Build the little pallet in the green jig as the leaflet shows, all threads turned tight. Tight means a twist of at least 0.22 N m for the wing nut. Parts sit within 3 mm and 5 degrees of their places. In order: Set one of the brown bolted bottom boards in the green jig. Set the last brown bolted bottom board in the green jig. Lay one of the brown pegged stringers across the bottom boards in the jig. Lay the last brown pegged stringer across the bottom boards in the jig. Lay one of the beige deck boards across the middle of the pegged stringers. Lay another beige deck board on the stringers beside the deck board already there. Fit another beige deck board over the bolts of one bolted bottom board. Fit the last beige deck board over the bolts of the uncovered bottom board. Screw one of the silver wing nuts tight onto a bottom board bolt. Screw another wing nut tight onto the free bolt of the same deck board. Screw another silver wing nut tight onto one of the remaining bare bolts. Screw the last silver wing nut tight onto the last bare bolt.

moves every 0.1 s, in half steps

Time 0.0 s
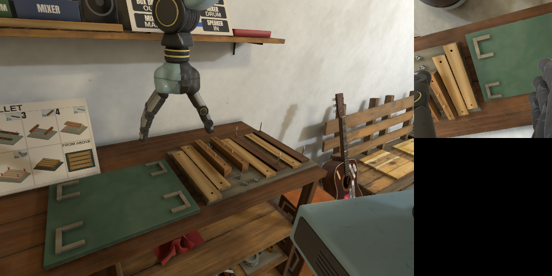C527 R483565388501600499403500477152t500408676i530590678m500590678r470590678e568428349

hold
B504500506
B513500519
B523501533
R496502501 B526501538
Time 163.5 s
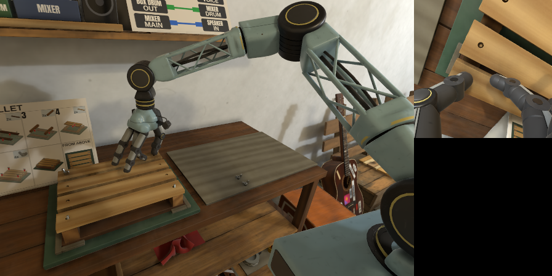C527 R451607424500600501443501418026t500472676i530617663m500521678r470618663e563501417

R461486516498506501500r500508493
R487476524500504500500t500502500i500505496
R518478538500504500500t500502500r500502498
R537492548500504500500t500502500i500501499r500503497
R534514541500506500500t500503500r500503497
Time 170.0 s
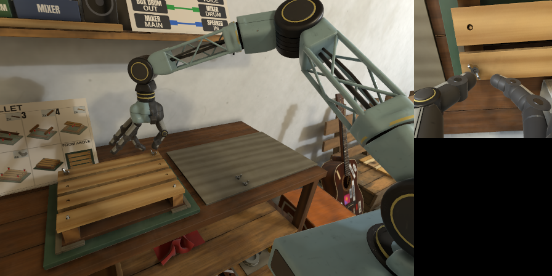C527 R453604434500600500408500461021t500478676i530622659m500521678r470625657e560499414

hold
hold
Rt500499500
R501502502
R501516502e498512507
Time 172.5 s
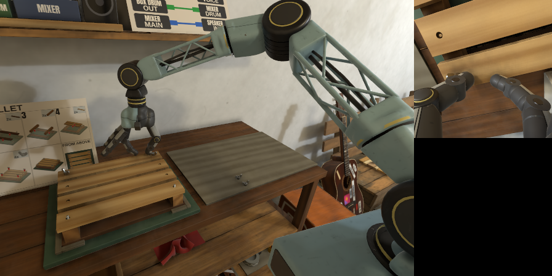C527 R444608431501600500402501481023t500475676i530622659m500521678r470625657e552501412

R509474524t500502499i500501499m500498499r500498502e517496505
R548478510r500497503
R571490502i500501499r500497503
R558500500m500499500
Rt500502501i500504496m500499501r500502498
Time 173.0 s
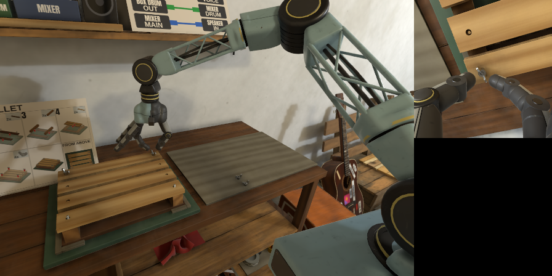C527 R455605433499600501402500481019t500477675i530620661m500519677r470622660e562496413

Rt500504501m500498501
hold
R500502500t500503499i500504497m500495498r500502498
R500518500t500502499i500504496m500498499
R501532502500504500500t500501500i500504496m500500501r500504497
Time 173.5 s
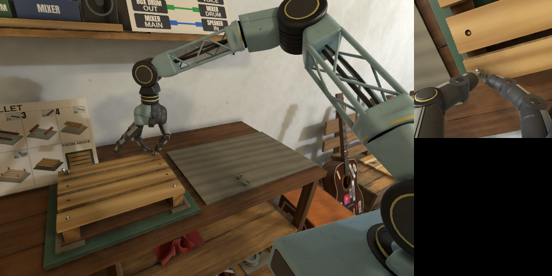C527 R454607433500600500402500481011t500481675i530623658m500515677r470622660e561496413

R501528502500530500500i500502498m500502501e490508502
R500510500498558501500m500500501r500502498
R500502500498580501500t500501500m500497499
R500502500500590500500t500508497i500496504m500487495r500496504
R499502498500596500500t500515494i500493506m500476489r500493506e482474473
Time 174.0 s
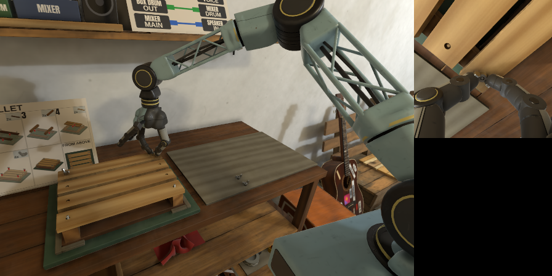C527 R455610434501600500408501539009t500482675i530623658m500514677r470623659e558494410

R499500498501598502500t500518493i500493506m500473487r500493506
R500500500499600503500t500516493i500492506m500477489r500492506
R500500500501600502500t500515494i500492506m500479490r500492506e480476469
R500500500501600502500t500513495i500492506m500481492r500492506
R500500500500600500500t500512495i500492505m500483492r500492505
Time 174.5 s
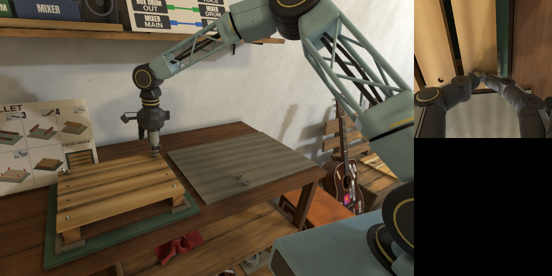C527 R455610434500600500471500596006t500483675i530611668m500513677r470611668e553488402

R500500500500596500500t500511496i500492505m500484494r500492505
R498500501500590500500t500510496i500493504m500485494r500494504e480484473
R498500501501580502500i500492504m500486494r500493504
R498500501501566502500t500509496m500487494r500496502
R498500501500546500500t500509497i500494503m500488495
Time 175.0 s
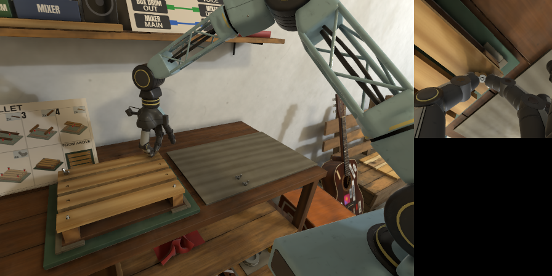C527 R455610434500600500538500592008t500482675i530600674m500514677r470601674e548483395

R498500501500524500500t500509497i500494503r500498501
Rt500510496m500485494r500497501
Rt500511496i500497501
Rr500497501
R499500503500498500500t500505498m500492497r500500501
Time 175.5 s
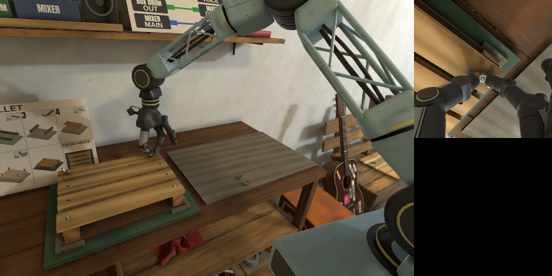C527 R455610434500600500544500590008t500483675i530594676m500514677r470597675e547483394

R499500503500492500500t500499500i500501500m500499500r500502499
R499498503500486500500m500501500
R498492501500478500500t500499500i500501500
R498482501500476500500t500499500m500502500
R500474500500480500500
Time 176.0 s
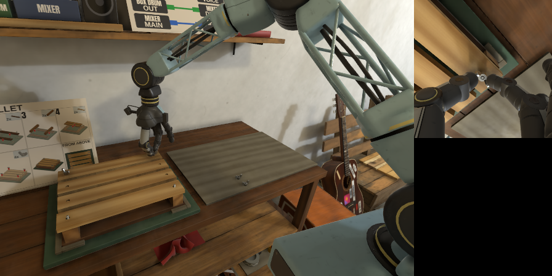C527 R454607434500600500529500596012t500480676i530596676m500516678r470599674e548483395

R507470502500488500500t500499500m500502500
R515470499500494500500i500512494m500502500r500510494
R536478500500494500500t500499500i500517490m500502500r500518489e536478500
R568498501500492500500t500499500i500520487m500502500r500519488
R595516504498492501500i500517488r500514490
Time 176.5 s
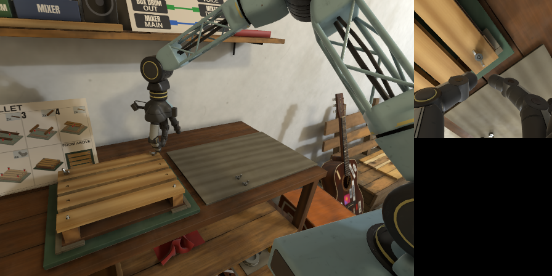C527 R464604434500600501522499598016t500479676i530614665m500518678r470618663e555478394

R607520502498490501500i500512491r500508493
R611520500499488498500i500507494r500504496
R613522500499484498500i500503497r500505496e569470496
R613522500499482498500i500502498r500503497e571474498
R614522499500478500500i500504496r500505496e571476498
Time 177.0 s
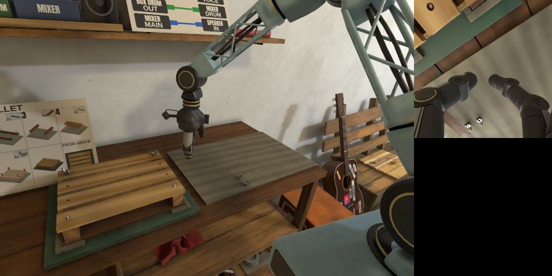C527 R493609434500600500509500600017t500479676i530621660m500519678r470622659e573469393

R613520495500472500500r500502498e571478496
R612522493499468498500e571482496
R609522495499464498500
R604520494499462498500
R599518492499460498500
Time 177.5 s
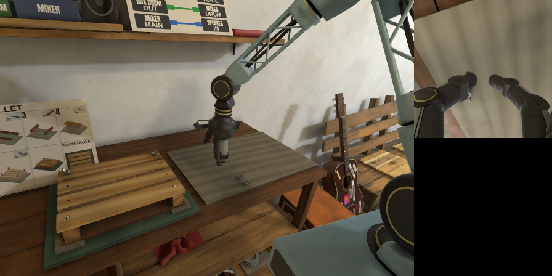C527 R520614432500600501478499598017t500479676i530622660m500519678r470624657e590464391

R597518491499460498500
R591520493499464498500
R583520493497468499500e558500502
R562524495498474501500i500505496e546506509
R537530497500486500500e522510513
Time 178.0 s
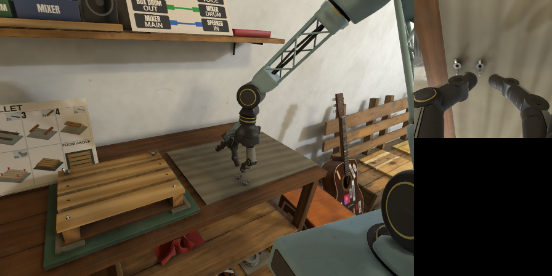C527 R540620431499600500451500587017t500479676i530624658m500519678r470624657e605463390

R515526499500494500500i500503498
hold
hold
hold
hold
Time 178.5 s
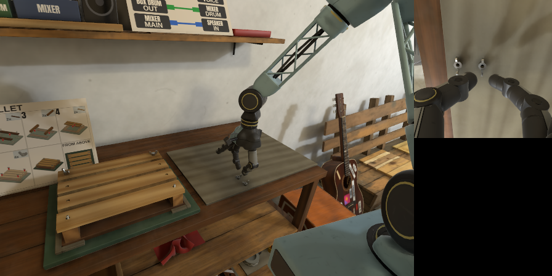C527 R541622431499600500450500587017t500479676i530624657m500519678r470624657e606465392

R503510501t500501500
R505518502t500505498i500499501m500493498r500498502
R504524501499502498500t500501500i500500499m500500501r500501500
R502524499t500504499m500496499r500499500
R500522500t500509497i500498502m500488495r500497503
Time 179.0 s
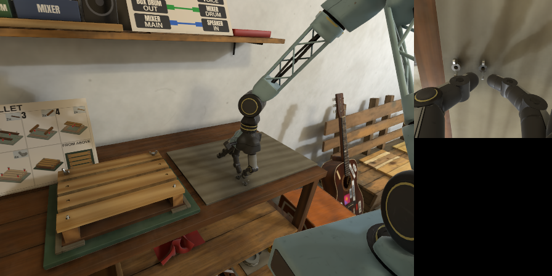C527 R542627431500600500451501587010t500482675i530620661m500515677r470622659e604467395

R501518502t500499501i500503497m500501501r500501499
Ri500505496m500505502
Rm500508503
R502500499i500504496m500503501
hold
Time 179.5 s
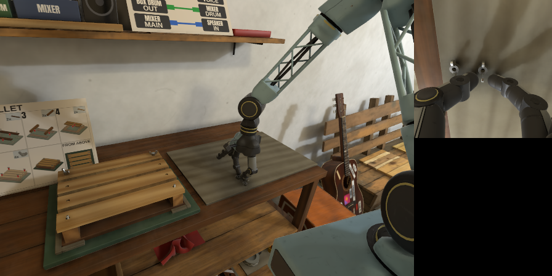C527 R542629431500600500451501587013t500481676i530624658m500517678r470625657e603468396

Ri500501499
hold
Rt500504500m500497500
Rt500506500m500495500
Rm500495500
Rt500506500m500495500
Rt500506500m500495500
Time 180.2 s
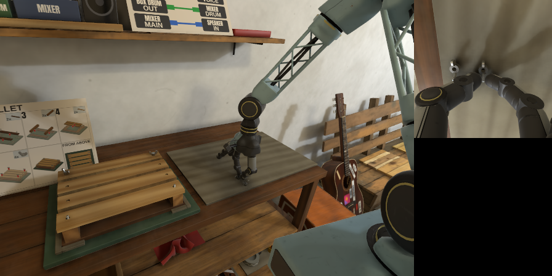C527 R542629431500600500451500587003t500486676i530625657m500512678r470625657e603468396

Rm500495500
Rt500506497i500498501m500490496r500498501
Rt500517491i500494505m500473485r500495504
Rt500527484i500493506m500459472r500493506
Rt500529482i500492506m500456469r500492506
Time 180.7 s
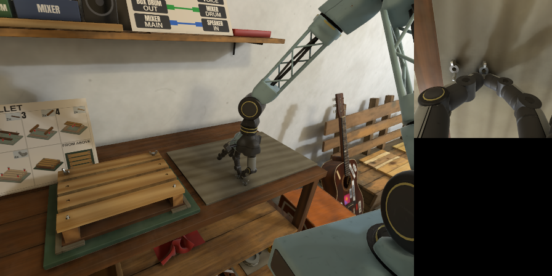C527 R542629431500600500451501587000t500490675i530620661m500510678r470621660e603468396

R500496500t500529483i500492506m500456470r500492506
R500490500i500492506r500492506
R497480499i500492505r500492505
R494470494i500492505r500492505
R479462484503500501500i500492505r500492505
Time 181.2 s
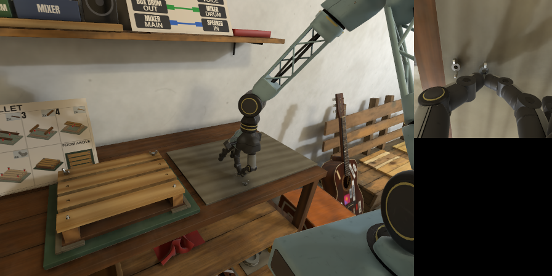C527 R541625431500600500451500587000t500491675i530608669m500510678r470608669e604466393

R459460468i500492505r500492505
R437458455503502501500i500492504r500492504e473476467
R423458447503502501500i500493503r500493504
R422456443503502503500i500495502r500494503
R421456439
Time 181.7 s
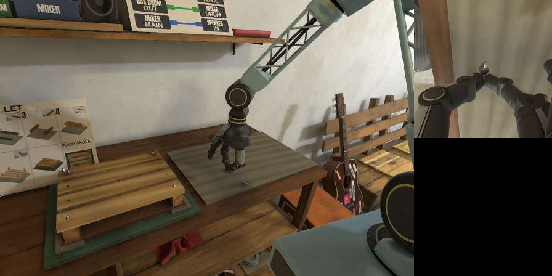C527 R526615420499600503452497588000t500491675i530597675m500510678r470597676e596459384

R419458440503500503500
R417460441503502503500e462484467
R415464441e463488473
R416468443503502501500e460492478
R412474445503502503500
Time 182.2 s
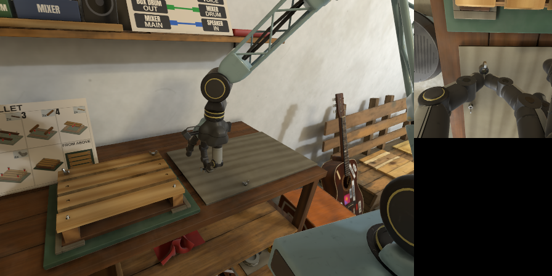C527 R505605405498600506454494588000t500491675i530596676m500510678r470595676e586455375

R407480444
R414486450503500503500
R420492457503500503500
R439500467
R463514481e470514511
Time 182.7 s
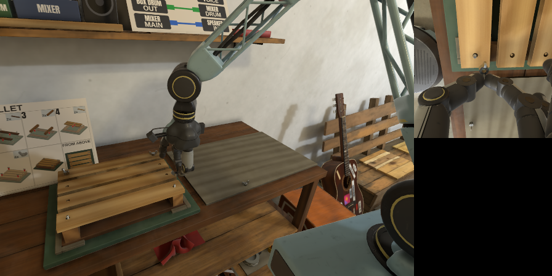C527 R484602393496600509454490589000t500491675i530596676m500510678r470595676e573456373

R487518492e483512512
R497510497e495506508
hold
R500500500
Rt500528484i500499501m500455469
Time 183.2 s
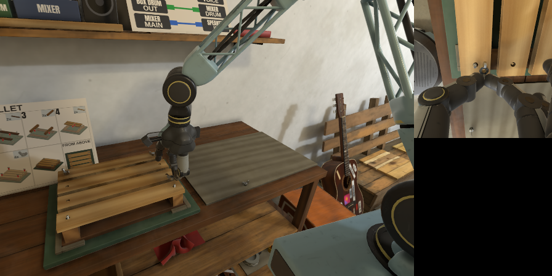C527 R482604392496600509454490588000t500491675i530596676m500510678r470595676e571458374

hold
R502500499
R505504492504500501500
R510506486508500499500
R510508481
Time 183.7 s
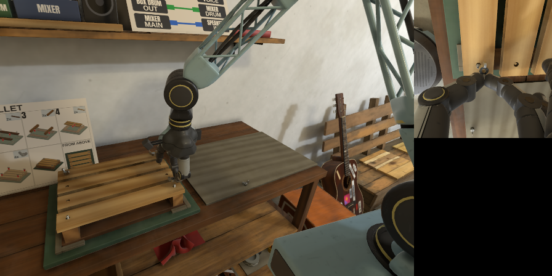C527 R484605390496599512454487588000t500491675i530595676m500510678r470595676e570456372

R509510488504500499500
R505510496
R502506499502500499500
hold
R499502503
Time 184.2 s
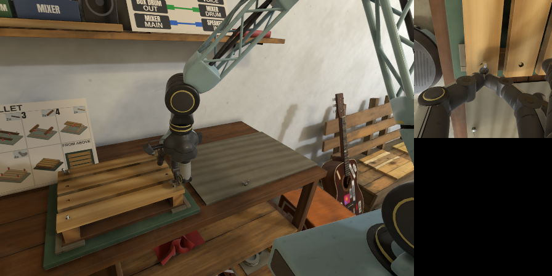C527 R484607389496599513454486588000t500491675i530595676m500510678r470595676e568456371

R497500499
R499500496
R503500497
R504502499
R503502501
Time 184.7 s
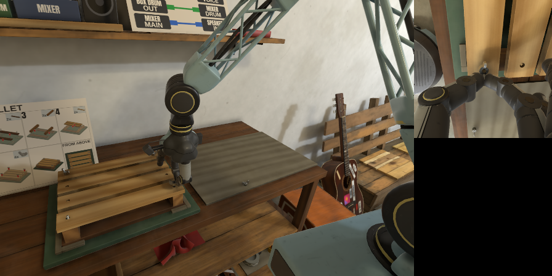C527 R484607389496599513454486588000t500491675i530595676m500510678r470595676e568456370

R501502502
R501502502
R500504500
hold
hold
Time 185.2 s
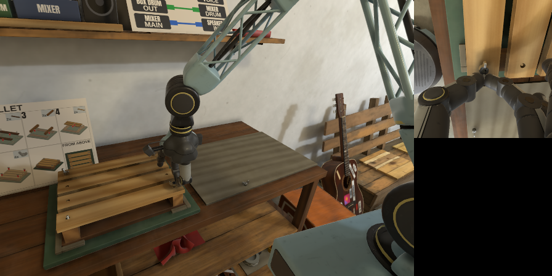C527 R485608389496599513454486588000t500491675i530595676m500510678r470595676e568456371

hold
R498500505485500495500t500521489m500464478
R495498508474500492500t500507497m500487495
R493498511476500494500t500499500m500499500
R492496503m500501500
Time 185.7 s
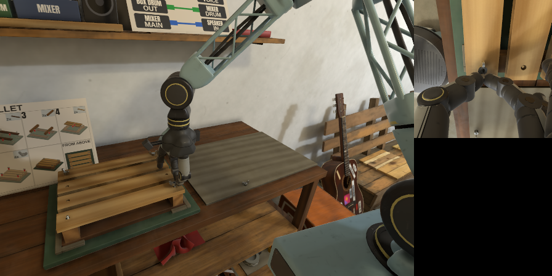C527 R484608390500600500454500589000t500488676i530595676m500511679r470595676e569461379

R489496493t500500499
R482496496t500500499m500500499
R466498495500496500500t500498499m500502499e484514514
R452498496500490500500t500493500i500510495m500506500r500510495
R452500513500488500500t500488500i500517491m500509500r500517491
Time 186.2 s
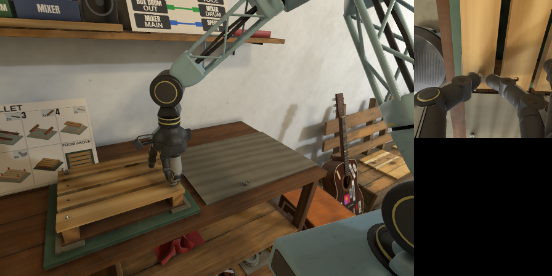C527 R476607389501600500450500587011t500482676i530600674m500516678r470600674e566464382

R457502533501488502500t500488500i500521487r500517490
R490504548501486502500t500492499i500518487r500515490
R518500549501486502500r500512491
R527486528500486500500i500508493r500510492
R522474501500488500500t500501500r500506494
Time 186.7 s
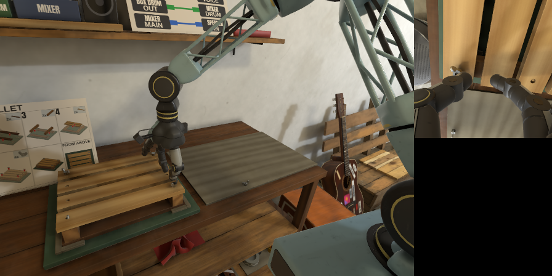C527 R476605397500600500441500580026t500472675i530622659m500521678r470622660e567467387

R530478470500486500500t500502500
R535492449502486499500t500504501i500502499r500503497e523476475
R527514458502488499500t500504501r500503497
R509526478500488500500r500503497
R482522485497486499500r500503497
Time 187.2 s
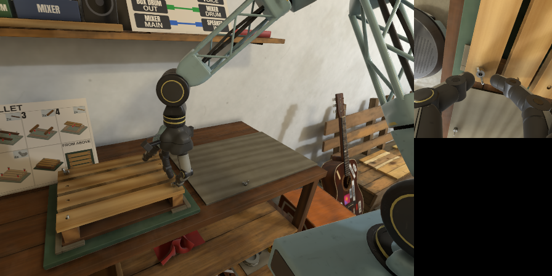C527 R481607389500600501432500573023t500475676i530625657m500521678r470619662e571463384

R460510483497486499500r500503497
R449500499500488500500r500503497
R452500521501488502500r500503497
R478500546501488502500t500502499r500503497
R504498552500488500500t500503499
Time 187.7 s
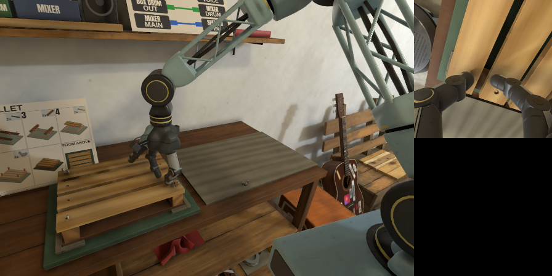C527 R472607393500600500424500565023t500475676i530625657m500521678r470616664e565469389

R518486532502488499500e526500514
R521474505500486500500t500503499
R536478476500486500500r500506495
R546492462500488500500t500499500
R539514467500488500500
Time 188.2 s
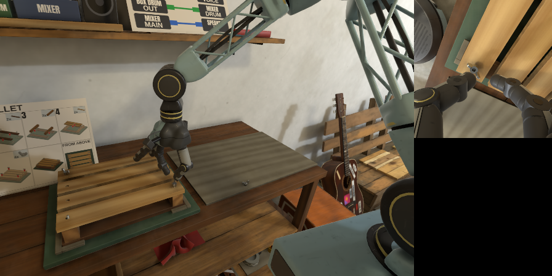C527 R480604391500600500417500556021t500477675i530625657m500521678r470618663e572466388

R514526480500488500500r500505496
R486522479500488500500r500505496
R464510472500486500500r500505496
R452500485500486500500r500504496
R448500510500488500500t500501500e469530526
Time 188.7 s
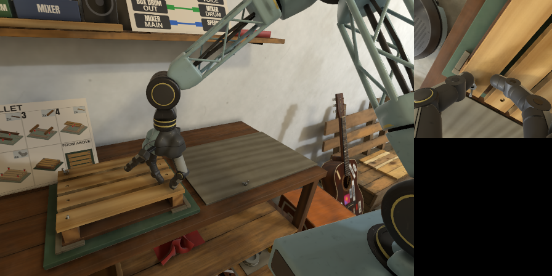C527 R474607386500600500411500546024t500474676i530625657m500521678r470623658e568468389

R467502538500488500500t500503500e488530532
R490498548500488500500
R509484535500488500500
R519474512500488500500t500503499
R540478488500486500500
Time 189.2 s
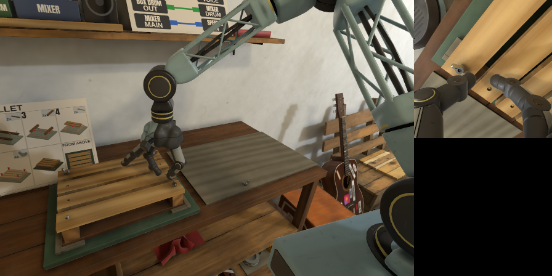C527 R473604393500600500407500536021t500477676i530625657m500521678r470624657e569471393

R555492476500486500500t500499500
R545512477500488500500
R520526484500488500500
R492524477500488500500e484514510
R473510465500488500500e473514508
